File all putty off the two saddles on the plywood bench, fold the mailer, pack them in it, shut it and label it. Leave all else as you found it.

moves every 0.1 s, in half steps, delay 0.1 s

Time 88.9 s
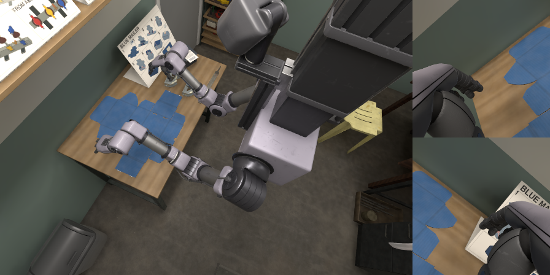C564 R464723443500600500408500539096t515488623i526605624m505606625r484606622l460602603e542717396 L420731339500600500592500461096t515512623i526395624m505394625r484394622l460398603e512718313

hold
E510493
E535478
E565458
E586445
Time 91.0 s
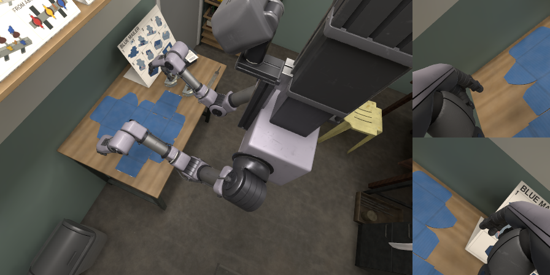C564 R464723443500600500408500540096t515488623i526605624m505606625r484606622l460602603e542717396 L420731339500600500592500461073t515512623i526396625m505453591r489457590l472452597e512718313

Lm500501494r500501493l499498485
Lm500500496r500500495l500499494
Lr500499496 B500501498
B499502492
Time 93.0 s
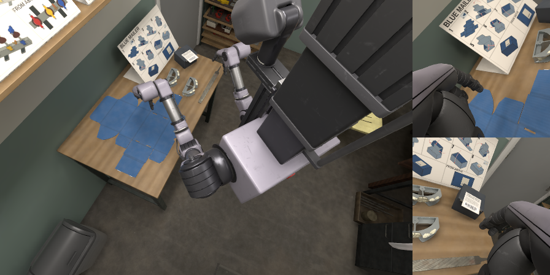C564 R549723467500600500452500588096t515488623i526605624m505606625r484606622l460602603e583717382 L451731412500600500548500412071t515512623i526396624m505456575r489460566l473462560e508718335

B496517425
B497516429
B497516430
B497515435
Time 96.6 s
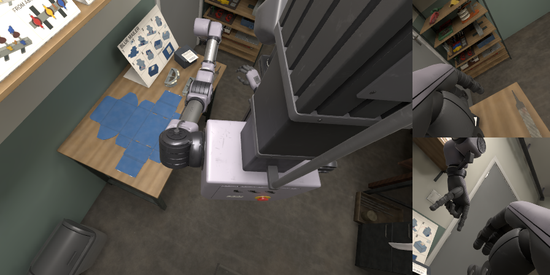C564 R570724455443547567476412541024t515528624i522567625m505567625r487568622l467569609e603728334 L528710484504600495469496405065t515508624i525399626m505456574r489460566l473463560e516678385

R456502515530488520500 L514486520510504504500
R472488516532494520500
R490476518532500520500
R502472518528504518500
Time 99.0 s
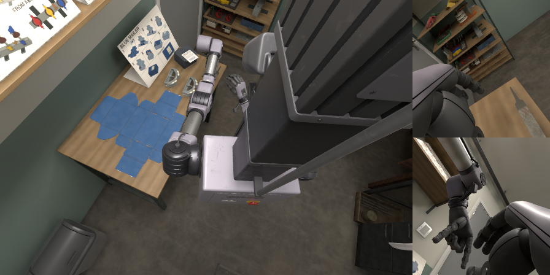C564 R560747461433507574496400505026t515526624i522567625m505568625r487567622l467569609e607746350 L531734488501600502466502406065t515508624i525399626m505456574r489460566l473463560e517700386

R500540500e500542500 L500542500e500542500
R500542500e500542500 L500542500e500542500
R500542500e500542500 L500542500e500542500
R500542500e500542500 L500542500e500542500
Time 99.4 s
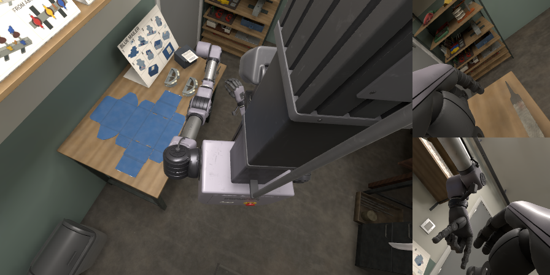C564 R560756461433507574496400505026t515526624i522567625m505568625r487567622l467569609e607755350 L531743488501600502466502406065t515508624i525399626m505456574r489460566l473463560e517709386

R500540500e500542500 L500540500e500542500
R500540500e500542500 L500540500e500542500
R500542500e500542500 L500542500e500542500
R500540500e500542500 L500540500e500540500
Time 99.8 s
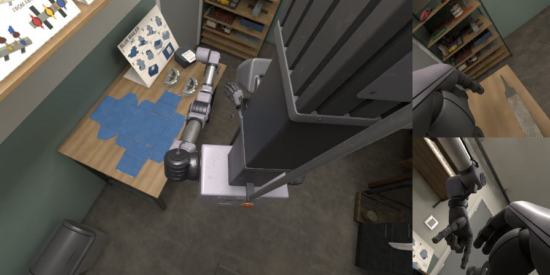C564 R560765461433507574496400505026t515526624i522567625m505568625r487567622l467569609e607764350 L531752488501600502466502406065t515508624i525399626m505456574r489460566l473463560e517718386

R500540500e500540500 L500540500e500540500
R500540500e500540498 L500540500e500540500
R500534500e500540498 L500536500e502538500
R500530500e498544496 L500528500e502536500
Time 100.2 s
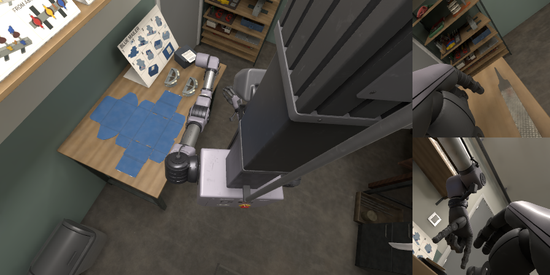C564 R560774461433507574496400505026t515526624i522567625m505568625r487567622l467569609e607773350 L531761488501600502466502406065t515508624i525399626m505456574r489460566l473463560e517727386

R500520500e498534496 L502518500e502526500
R500508500 L502508500
hold
hold
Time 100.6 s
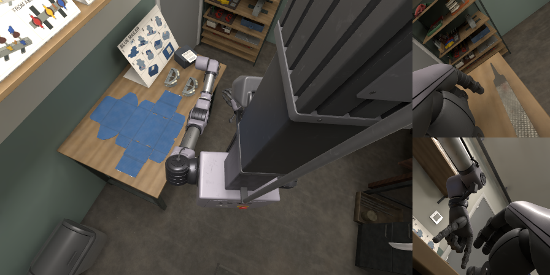C564 R560779461433507574495400505026t515526624i522567625m505568625r487567622l467569609e607780350 L531766488501600502466502406065t515508624i525399626m505456574r489460566l473463560e517733387

hold
hold
L500518500
L500532502
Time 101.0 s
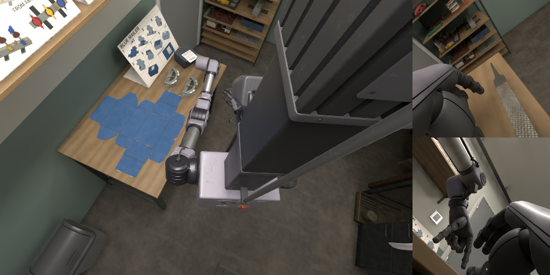C564 R560778461433507574496400505026t515526624i522567625m505568625r487567622l467569609e607779350 L532766488501600502466502406065t515508624i525399626m505456574r489460566l473463560e517733387

L502538500
L502536500
L502528500
L502522500
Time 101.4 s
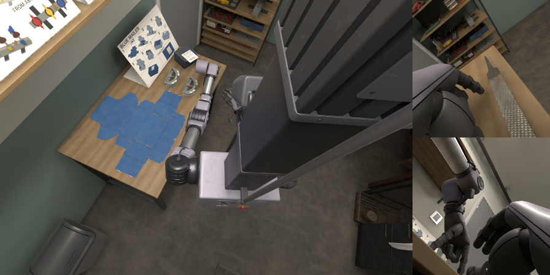C564 R560778461433507574495400505026t515526624i522567625m505568625r487567622l467569609e607779350 L532774488501600501466502406065t515508624i525399626m505456574r489460566l473463560e517735386

L502518500
L502516500
L502512498
hold
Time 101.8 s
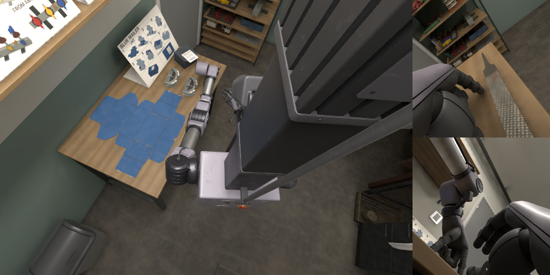C564 R560778461433507574496400505026t515526624i522567625m505568625r487567622l467569609e607779350 L532777489501600502466502406067t515510624i525399626m505456574r489460566l473463560e517735386

Lt500498501
Lt500497501
hold
L500504498
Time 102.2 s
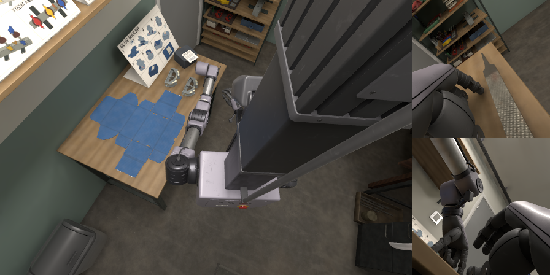C564 R560778461433507574496400505026t515526624i522567625m505568625r487567622l467569609e607779350 L532777489501600502466502406066t515509624i525399626m505456574r489460566l473463560e517735386

L502500498t501497501
L508500496
L514500494t501497501
L514502486500508500500
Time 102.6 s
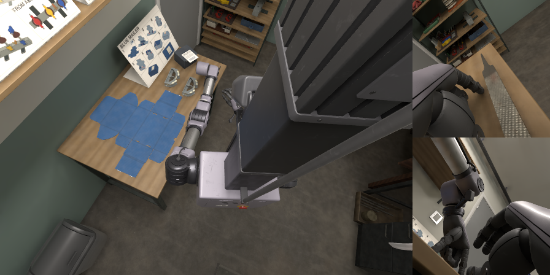C564 R560779461433507574496400505026t515526624i522567625m505568625r487567622l467569609e607779350 L533776488501600501466502406065t515508624i525399626m505456574r489460566l473463560e518735386

L510502478500518500500
L508502476500522500500t501500500
L508502474500520500500i500501500
L508502474500520500500
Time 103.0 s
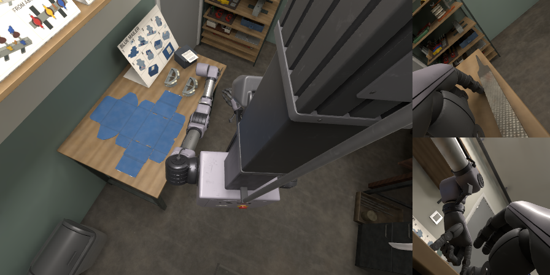C564 R560778461433507574496400505026t515526624i522567625m505568625r487567622l467569609e607779350 L535776484500600502455502411063t515505625i526398626m505456574r489460566l473463560e518739384

L508504476500520498500t500502499
L504502484500512498500
Lt500502499
Lt500503500i500502501
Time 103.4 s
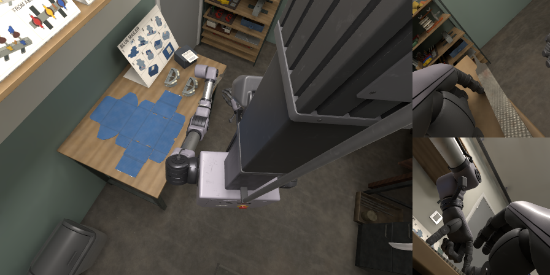C564 R560778461433507574496400505026t515526624i522567625m505568625r487567622l467569609e607779350 L537776480501600502445502416064t515507624i526399625m505456574r489460566l473463560e518744381

hold
L500500500
L496496500
L494488502i500501500
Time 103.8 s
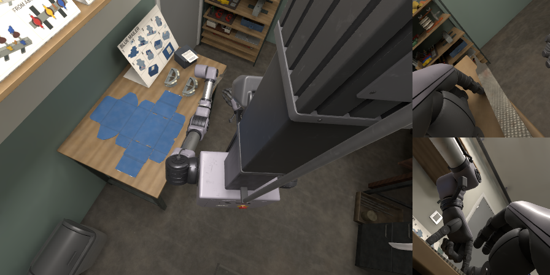C564 R560778461433507574496400505026t515526624i522567625m505568625r487567622l467569609e607779350 L537776480501600502445502416066t515509624i525400626m505456574r489460566l473463560e518744381

L498484498498490494500
L502484492494478486500t500499500i500499499
L506488488494472482500
L506490488494472482500
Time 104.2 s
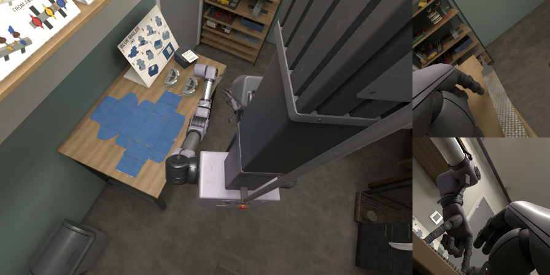C564 R560778461433507574496400505026t515526624i522567625m505568625r487567622l467569609e607779350 L536773479508600500455503411065t515508624i525400626m505456574r489460566l473463560e518745381

L504496490492472482500i500499500
L502500490494472482500
L500502490494472482500
L502504490494474484500
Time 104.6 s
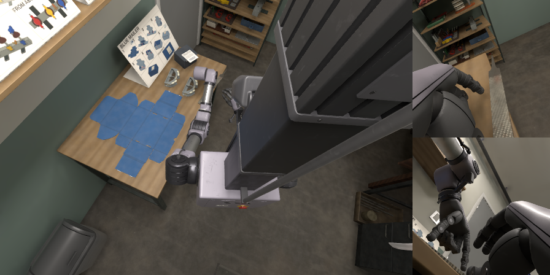C564 R560778461433507574496400505026t515526624i522567625m505568625r487567622l467569609e607779350 L538772476522597498476504403065t515508624i525399626m505456574r489460566l473463560e519749378

L502504490494474484500
L502504490494474482500
L502504490494472482500
L500506490494474484500
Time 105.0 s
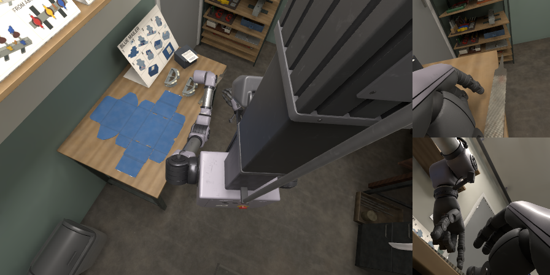C564 R561779461433507574495400505026t515526624i522567625m505568625r487567622l467569609e607779350 L539773474535594499497501400065t515508624i525399626m505456574r489460566l473463560e521754374

L500512492496484490500
L500516498
L500518500
L500518500
